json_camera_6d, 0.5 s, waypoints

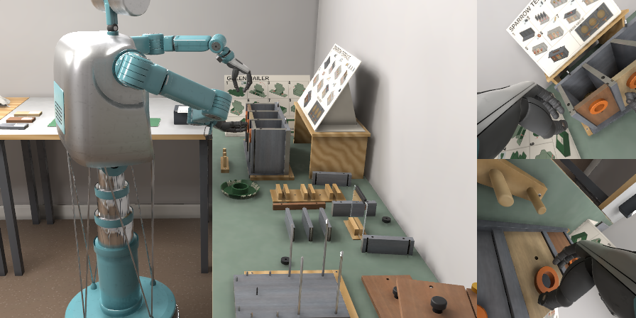R 22 -137 2133, 100 0 6, -6 15 99, 63, tips 15 7 124, 23 84 125, 7 87 125. L 12 -308 2272, -2 93 36, -99 2 -12, 12, tips 15 -33 124, 23 -61 125, 6 -60 125. Base. Camera 788, 2 -93 -36
{"right": {"position": [0.022, -0.137, 2.133], "rotation": [0.009, 0.988, -0.153, -0.057, 0.153, 0.987], "gripper": 0.063, "thumb": [0.015, 0.007, 0.124], "index": [0.023, 0.084, 0.125], "middle": [0.007, 0.087, 0.125]}, "left": {"position": [0.012, -0.308, 2.272], "rotation": [0.122, 0.357, -0.926, -0.992, 0.022, -0.123], "gripper": 0.012, "thumb": [0.015, -0.033, 0.124], "index": [0.023, -0.061, 0.125], "middle": [0.006, -0.060, 0.125]}, "base": [0.000, 0.000, 0.000]}

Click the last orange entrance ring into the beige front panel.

{"right": {"position": [0.017, -0.137, 2.132], "rotation": [0.010, 0.988, -0.153, -0.056, 0.154, 0.987], "gripper": 0.061, "thumb": [0.015, 0.008, 0.124], "index": [0.024, 0.084, 0.125], "middle": [0.007, 0.085, 0.125]}, "left": {"position": [0.058, -0.265, 2.280], "rotation": [0.048, 0.360, -0.932, -0.999, 0.005, -0.050], "gripper": 0.014, "thumb": [0.015, -0.032, 0.125], "index": [0.024, -0.061, 0.126], "middle": [0.006, -0.061, 0.126]}, "base": [0.000, 0.000, 0.000]}
